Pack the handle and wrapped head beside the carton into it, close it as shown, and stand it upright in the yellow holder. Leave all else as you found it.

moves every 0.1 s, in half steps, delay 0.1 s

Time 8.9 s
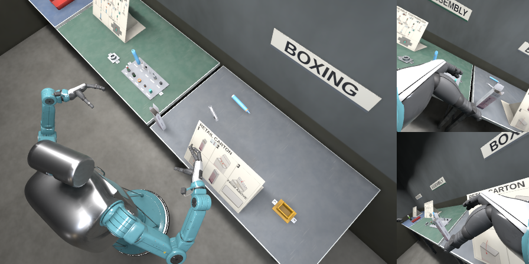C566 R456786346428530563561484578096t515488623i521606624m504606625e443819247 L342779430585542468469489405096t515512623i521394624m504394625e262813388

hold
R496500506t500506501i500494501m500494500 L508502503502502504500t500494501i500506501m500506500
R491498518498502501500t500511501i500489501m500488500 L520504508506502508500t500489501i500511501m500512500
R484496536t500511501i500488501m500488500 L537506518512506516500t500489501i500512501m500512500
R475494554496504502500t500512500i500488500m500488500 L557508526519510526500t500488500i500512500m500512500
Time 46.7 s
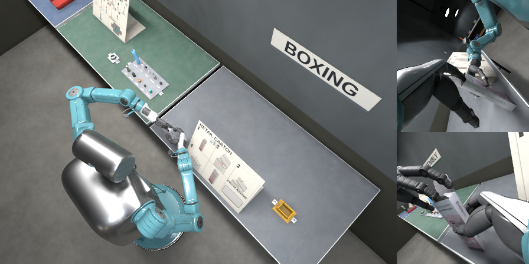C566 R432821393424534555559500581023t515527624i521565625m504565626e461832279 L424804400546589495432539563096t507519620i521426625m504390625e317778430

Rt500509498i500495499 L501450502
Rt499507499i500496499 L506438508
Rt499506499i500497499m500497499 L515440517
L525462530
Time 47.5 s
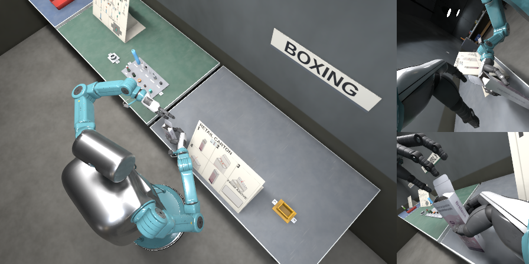C566 R432821393424534555559500581024t515526625i521566626m504565626e461832279 L430793407546589495432539563096t507519620i521426625m504390625e325779433

Rt499504499 L477516471
L472514465
Rt499506498i500498499 L475516465
Rt499507498i500497499 L478522468
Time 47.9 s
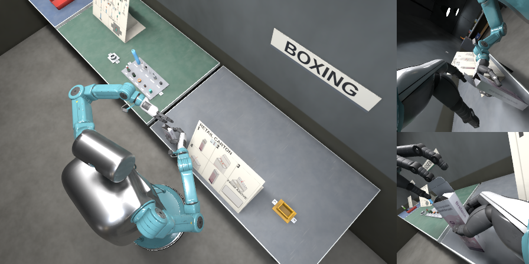C566 R432821393424534555559500581025t515526625i521565625m504565625e461832279 L425796402546589496432538563096t507519620i521426625m504390625e318777431

Rt500508498m500497499 L480526472
Rt500511498i500495499m500496499 L484526481i499500500
Rt500513497i499493498 L490524487
Rt500513497m500495498 L496522495
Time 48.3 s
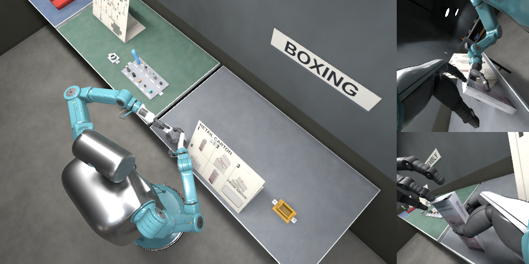C566 R432821393424534555559500581023t516527624i521565625m504565625e461832279 L421802396546589496432538563096t507519620i521426625m504390625e314776429

Rt500512497 L500520500i501500500
Rt500511497 L502518504i501501500
Rt500510498 L503516505
Rt500509498i500493498 L502512504
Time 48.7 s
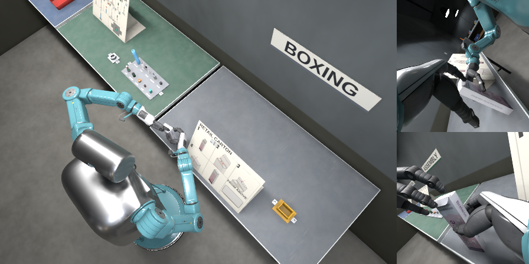C566 R432821393424534555559500581023t515528624i521566625m504566625e461832279 L421804396547588496433539563096t507519620i521422626m504390625e314777429

L501510502497500504500
Rt499508498 L497508499485500505500
L493502494472502507500
L489496492466502507500i500501500
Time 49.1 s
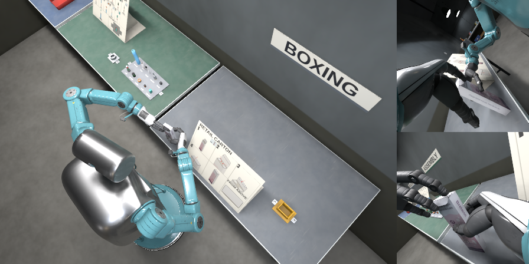C566 R432821393424534555559500581023t516527624i521565625m504565625e461832279 L420805395545589488432542560096t507519620i521425626m504390625e313778429

L489492492461500507500
Rt500511498 L493490494461498507500
L495488498463498506500e499500498
L498488501463498506500
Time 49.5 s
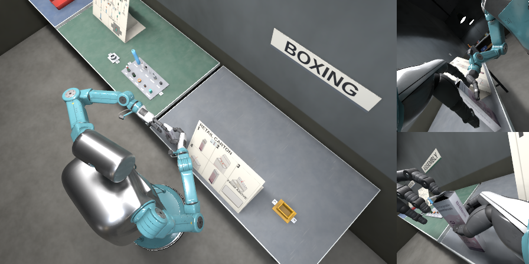C566 R432821393424534555559500581023t515527624i521565625m504565625e461832279 L418803393540584464429554546096t507519620i521426626m504390625e312778428

L499492503461496507500
Rt499510498i500495499m500496499 L502494504461496507500
Rt499509498m500497499 L504496505465494506500
Rt499508498i500496499 L504498503479496503500
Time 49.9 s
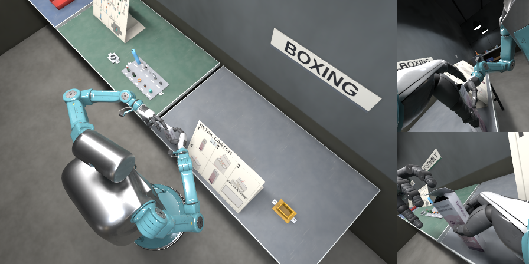C566 R432821393424534555559500581023t515527625i521565625m504565625e461832279 L418801393538573443425560528096t507519620i521426626m504390625e312781427

Rt499507498
Ri500496499
Ri500497499 L500500500500500500500
Rt499508498i500496499 L501502502
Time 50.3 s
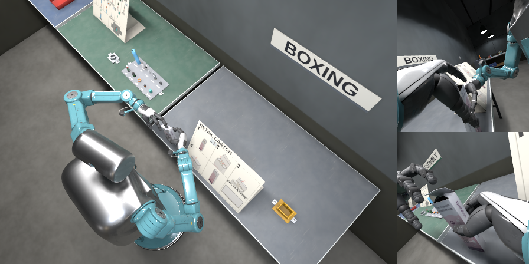C566 R432821393424534555559500581024t515526624i521565625m504565625e461832279 L418801392538570439425561523096t507519620i521426626m504390625e312781427

Rt499510498i500495499 L504506509496500497500
L506510517494502496500
Rt500511498i499494499 L507508514496502497500
Rt500510498 L507506510504502498500
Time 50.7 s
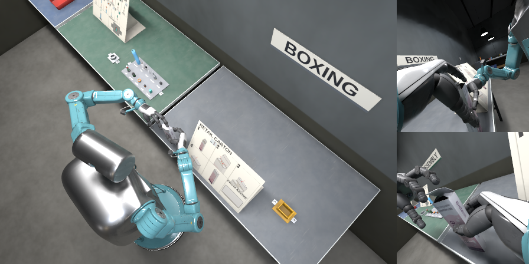C566 R432821393424534555559500581023t515527624i521565625m504565625e461832279 L419802395538567437426563522096t507519620i522426626m504390625e314784427

Rt499509498i499494498 L506506508510502498500
Rt499507498i500495498 L506504508514502498500
Rt499506499i500496499 L504504509521502501500
Rm501497499 L503504507525504506500
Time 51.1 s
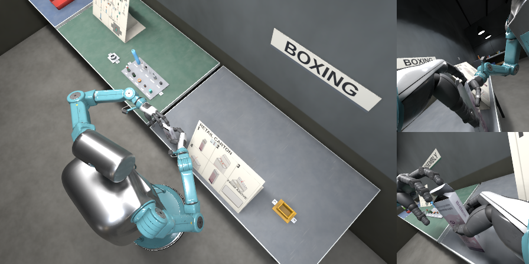C566 R432821393424534555559500581023t515527624i521566625m504565625e461832279 L420803397538573444427561530096t507519620i522426626m504389625e315784428

Rt499508498i500495499 L502502504530506508500i500501500m501501499
L503498501532506507500m501501499
Rt499507498 L501494502533506509500
L499492503533504509500m501501500
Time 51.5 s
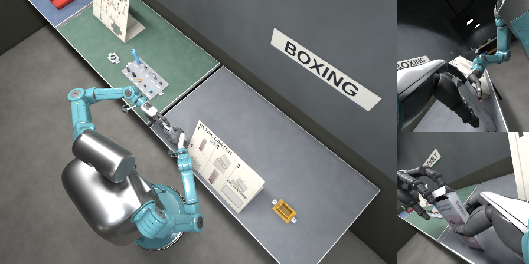C566 R432821393424534555559500581024t515527624i521566625m504566625e461832279 L421803398532586461426548546096t507519620i522426626m504390624e318781430

L500492500535502508500i500501500m501502501
Rt499508498 L501492497537500507500m500502502
Rt499509498m500496499 L501492497537500507500
Ri500494498 L500494496537500509500i500501500m499500501
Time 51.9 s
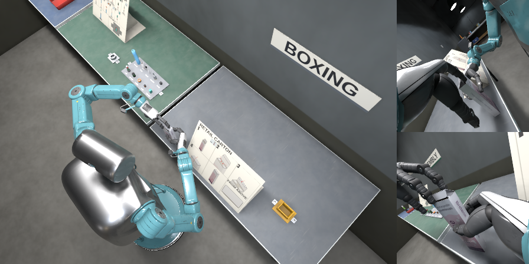C566 R432821393424534555559500581024t515527624i521565625m504566625e461832279 L420802399526595485424530557096t507519620i522425626m505391626e322777432

L502494495536498511500m499499500e534482515
Rt500509498 L502494495535496512500m498499499
L499496494530494512500i500502500m499498498
L499498494524494513500m500498498
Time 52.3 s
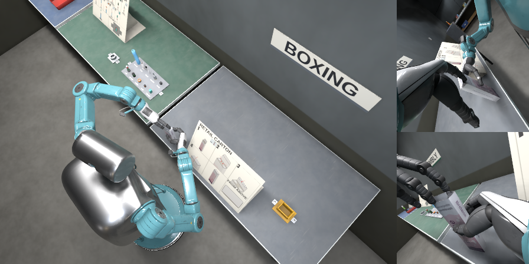C566 R432821393424534555559500581023t515527624i522565625m504565625e461833279 L420800398519598510421509560096t507519620i523424626m503389625e330774435

L496500495512498512500m502499499
L493504494504500509500m503501500
L491508495501500506500m503503501
L492512497m503503502
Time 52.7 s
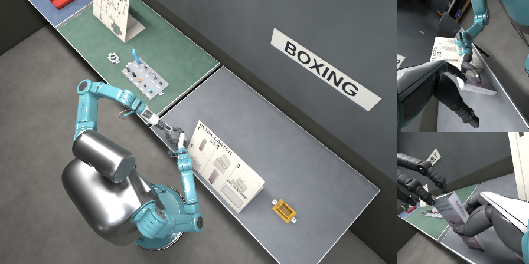C566 R432821393424534555559500581023t515527624i522565625m504565625e461833279 L419800397513598516419501559096t507519620i522425626m505389624e334773436

Li501500500m501502502
L496504500498500501500m500503502
L494496501494502496500m500502501
L492484502490504489500
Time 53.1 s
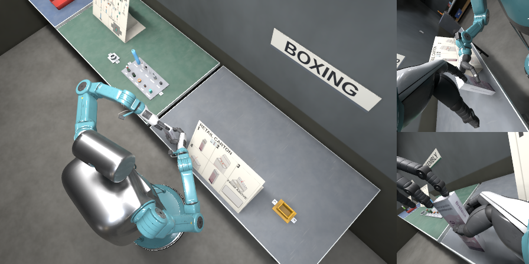C566 R432821393424534555559500581023t515527624i522565625m504565625e461833279 L418800397514598514420503559096t507519620i523425626m505390625e331773436

L486472504484506481500i499500500
L485470505482508475500
L489480505488504484500
hold
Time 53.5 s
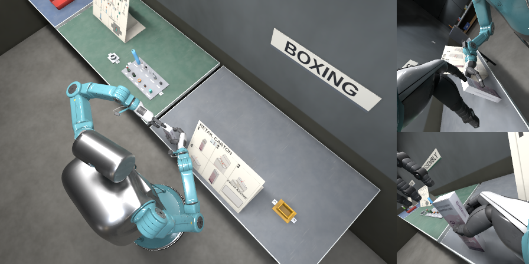C566 R432821393424534555559500581023t515527624i522565625m504565625e461832279 L416794398528596503424521561096t507519620i522425626m505390625e319771432

hold
hold
R500496500 L500492500
R499490498 L500480500
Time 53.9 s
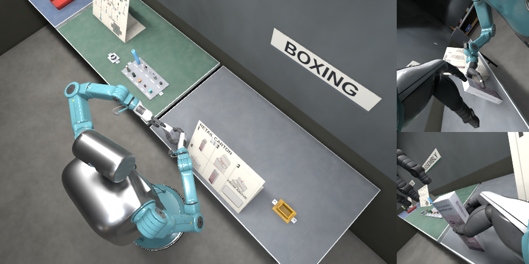C566 R432821393424534555559500581023t515527624i522565625m504565625e461832279 L416794398528596503424521561096t507519620i522425626m505390625e319771432

R502480486501500502500 L501460502
R504474467499498503500 L499448503
R513472439498498505500 L501448502
R527470416499498507500 L501458502
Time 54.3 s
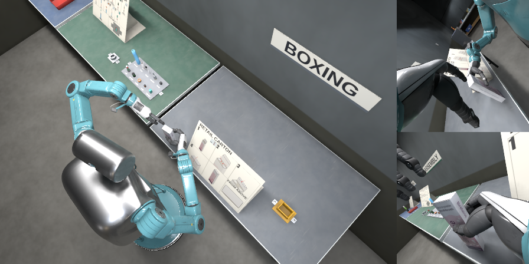C566 R433816386423533555558502581023t515527624i522565625m504565626e463832274 L416784398528596503424521561096t507519620i522425626m505390625e322769434

R545472403e553460402 L503478501
R560474403499500503500e560440389 L504496503
R572474408499502503500 L504504503
R579474414 L501506502
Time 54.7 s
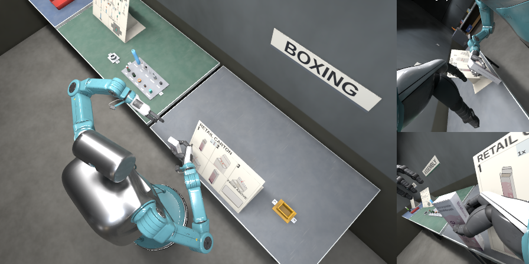C566 R445810366423531555559504581023t515527624i522565625m504565626e474820251 L417782399528596503424521561096t507519620i522425626m505390625e324769434

R583474418500504500500 L501506502
R585472422500506500500
R571474431499506498500 L498502501
R559476443501506497500t502509498i499495499 L497502499
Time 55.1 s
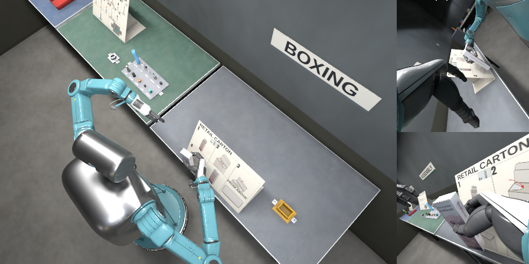C566 R462805349425532558562504578023t515527624i522565625m504565626e482794229 L417782399528596503424521561096t507519620i522425626m505390625e324769434

R549478450501506497500 L499504498
R541480456 L500504500
R530480461500504500500e468490466 L500504500
R526482466502504499500 L499504498
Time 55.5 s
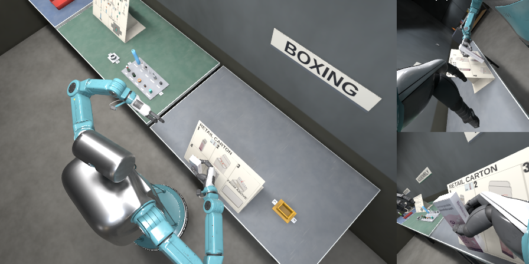C566 R470801340427533560564503576023t516527624i521565625m504565625e482780222 L416783399528596503424521561096t507519620i522425626m505390625e323769434

R525482464501504497500 L499506498
R527482463 L499506498
R533478453499504498500t500508498i500495499 L499508498
R542468436501508497500 L498512496
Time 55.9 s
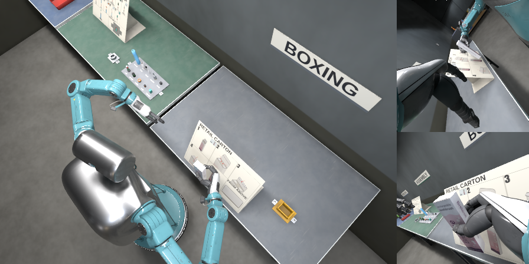C566 R477796331430533563567501574023t516527624i521565625m504565625e469789215 L416784399528596503424521561096t507519620i522425626m505390625e323770434

R541468432501508497500 L498514496
R528476447501504497500 L498512496
R518486472 L500508500
R506494490500500500500
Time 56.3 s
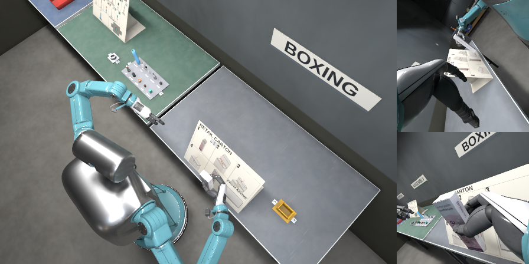C566 R484791320433534566570500571023t515527624i521565625m504565625e460795212 L416787398528596503424521561096t507519620i522425626m505390625e322770433

hold
hold
hold
B501497500
B502489500
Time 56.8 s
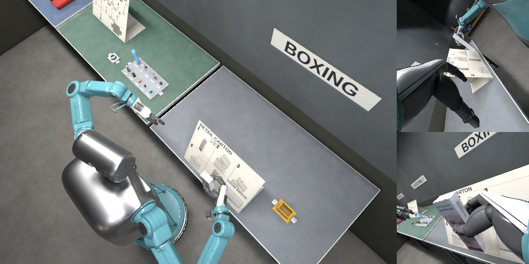C566 R484790319433534566570500571023t515527624i521565625m504565625e460795212 L416787398528596503424521561096t507519620i522425626m505390625e322770433

B504479500
B507468500
B509458500
B510449500
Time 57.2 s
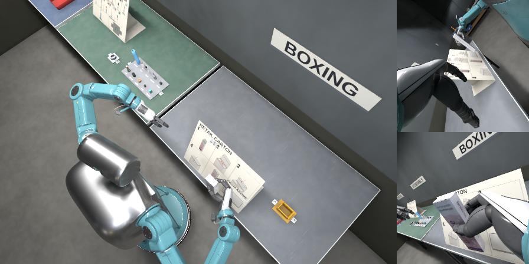C566 R493790313433534566570500571023t515527624i521565625m504565625e471795204 L425787392529596503424521561096t507519620i522425626m505390625e333770425

B511444500
B512440500
L500500500 B512438501
B512438501
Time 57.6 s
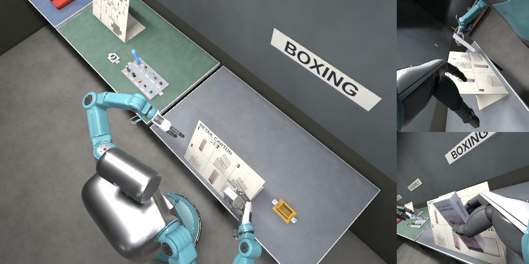C566 R511790299433534566570500571023t515527624i521565625m504565625e487795192 L444787378528596503424521561096t507519620i522425626m505390625e349770413

B512441500
R500500500 B511445500
B510451500
B508458500
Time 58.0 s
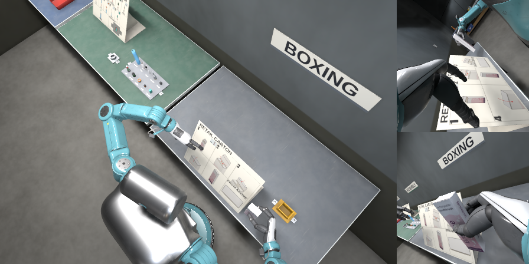C566 R536791282433534566570500571023t515527624i521565625m504565625e514795173 L468787360528596503423521561096t507519620i522425626m505390625e376770394

B506468500
B505478500
B503489500
hold
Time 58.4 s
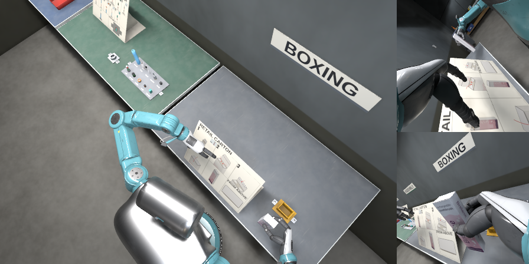C566 R547791274433534566570500571023t515527624i521565625m504565625e523795167 L479787352528596503423520561096t507519620i522425626m505390625e385770388

hold
hold
hold
hold
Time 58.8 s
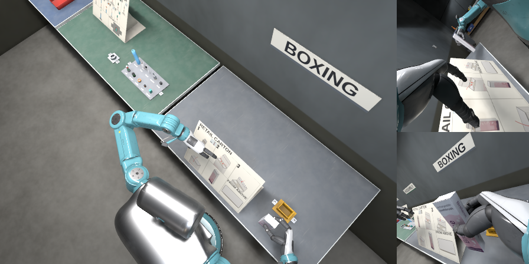C566 R546790274433534566570500571023t515527624i521565625m504565625e523795167 L479787353528596503423521561096t507519620i522425626m505390625e384770388

hold
R501500502
R510504506
R522510514
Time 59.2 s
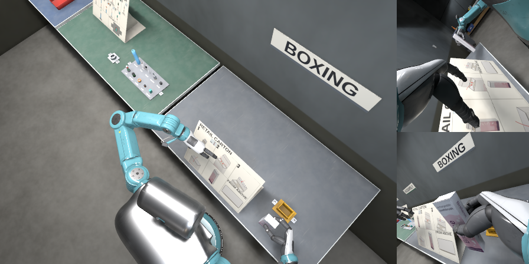C566 R547791274433534566570500571023t515527624i521565625m504565625e524795167 L479787353528596503423521561096t507519620i522425626m505390625e384770388

R542518527500502500500
R560526538
R573532547500502500500
R579536551500504500500
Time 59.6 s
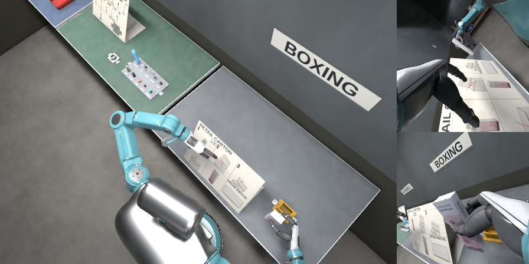C566 R557795281433534566570500571023t515527624i521565625m504565625e535791173 L479787353528596503423521561096t507519620i522425626m505390625e384770388

R578536547
R571532542499504498500
R551522533
R530512521
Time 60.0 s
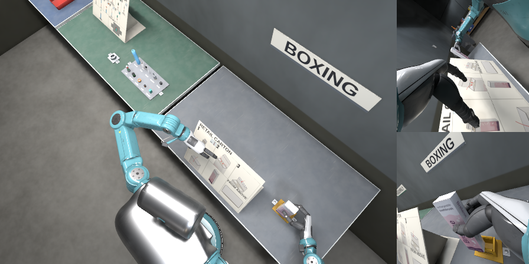C566 R573802290434534567571500570023t515527624i521565625m504565625e546792183 L479787353528596503423521561096t507519620i522425626m505390625e384770388

R513506509
R504502503
hold
hold
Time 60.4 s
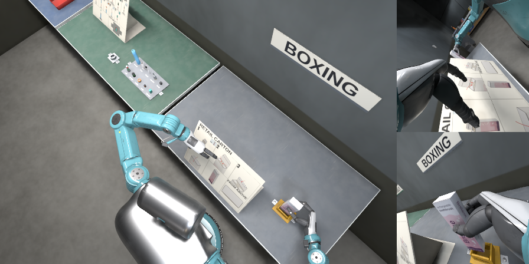C566 R576804292435534567572500570023t515527624i521565625m504565625e546794185 L479787353528596503423521561096t507519620i522425626m505390625e384770388

R500506500502502499500
R502514499501504497500
R503526501
R503534501499502498500
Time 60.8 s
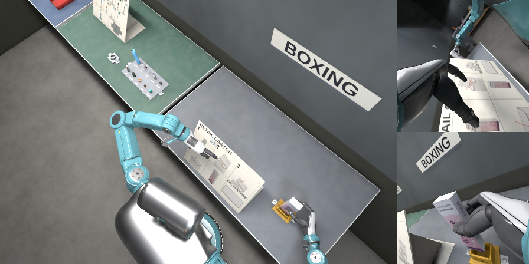C566 R576806292436535569573498568023t515527624i521565625m504565625e545795185 L479787353528596503423521561096t507519620i522425626m505390625e384770388

R503542501e494518505
R500546500e492520506
R500544500
R498540501
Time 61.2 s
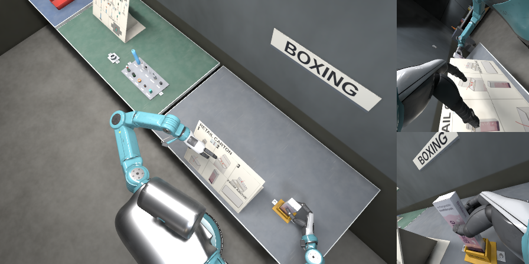C566 R576815292437535569573498568023t515527624i521565625m504565625e544800186 L479787353528596503423521561096t507519620i522425626m505390625e384770388

R500526500
R500514500
hold
hold
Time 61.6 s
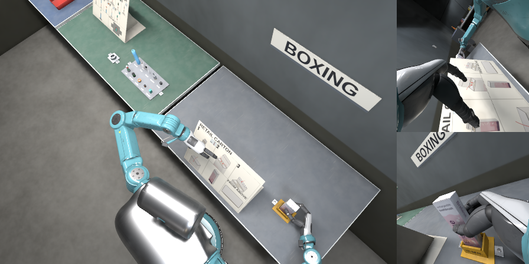C566 R576819293437535569573498568023t516527624i521565625m504565625e543802187 L479787353528596503423521561096t507519620i522425626m505390625e384770388

hold
Rt500504499i500497499m500498499
Rt499500500i500499500m500499500
Rt500499500i500501500m500501500
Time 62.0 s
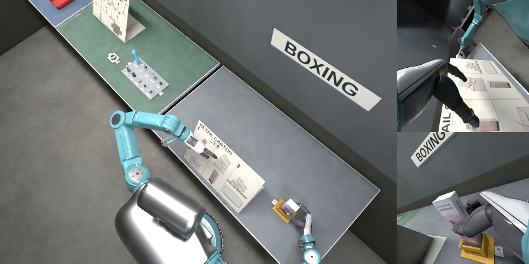C566 R576819293437535569573498568024t516526624i521565625m504565625e543802187 L479787353528596503423521561096t507519620i522425626m505390625e384770388

Rt500499500i500502500m500502500
Rt500498500i500503500m500503500
Rt500497500i500503500m500503500
Rt500492500i500508500m500509500
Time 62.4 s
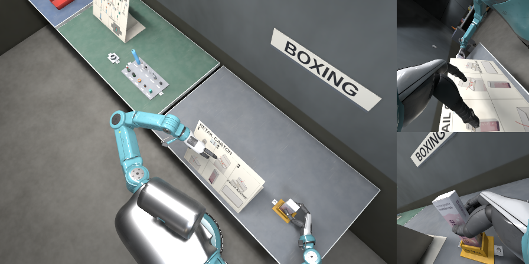C566 R576820292437535569573498568030t516524624i521569625m504568626e543802187 L479787353528596503423521561096t507519620i522425626m505390625e384770388

hold
Rt499495500i500506500
hold
hold
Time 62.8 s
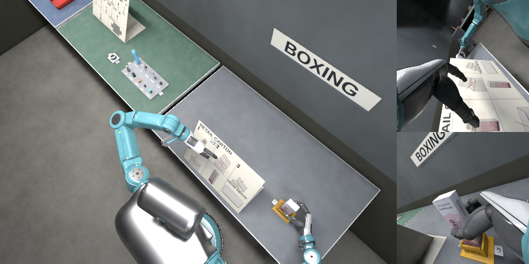C566 R576820292437535569573498568044t515517624i521576625m504576626e543802187 L479787353528596503423521561096t507519620i522425626m505390625e384770388

hold
R503498496
R509496491
R517490481
R526484470
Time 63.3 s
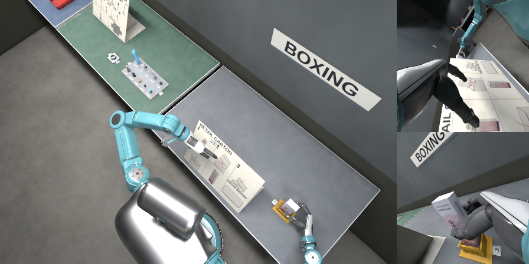C566 R578819290437535569573498568044t515517624i521576625m504576626e543802187 L479787353528596503423521561096t507519620i522425626m505390625e384770388

R537474460
R543462455 Lt500499500
R546454452
R546452452
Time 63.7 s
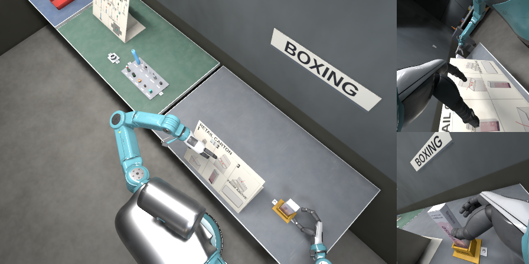C566 R585812282437535569573498568044t515517624i521576625m504576626e544799185 L479787353528596503423521561096t507518620i522425626m505390625e384770388

R537458460e512470492 Lt500499501
R525470473 Lt499498501
R515484484 Lt500499501
Lt500502500
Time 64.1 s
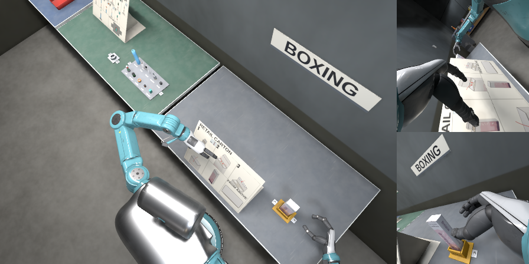C566 R592804274437535569573498568044t515517624i521576625m504576626e546793184 L479787353528596503423521561094t507516621i522425626m505390625e384770388

R502498499
R500500500
hold
hold
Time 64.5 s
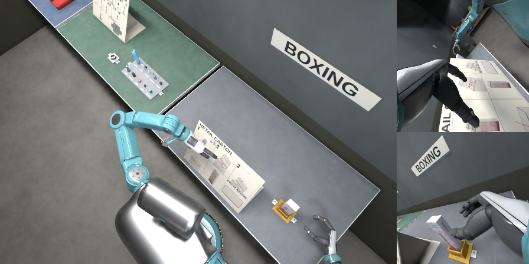C566 R593804274437535569573498568044t515517624i521576625m504576626e546793184 L479787353528596503423521561096t507519620i522425626m505390625e384770388

hold
hold
hold
hold
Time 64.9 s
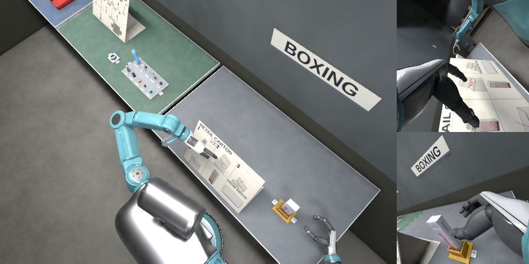C566 R593804274437535569573498568044t515517624i521576625m504576626e546793184 L479787353528596503423521561096t507519620i522425626m505390625e384770388

hold
hold
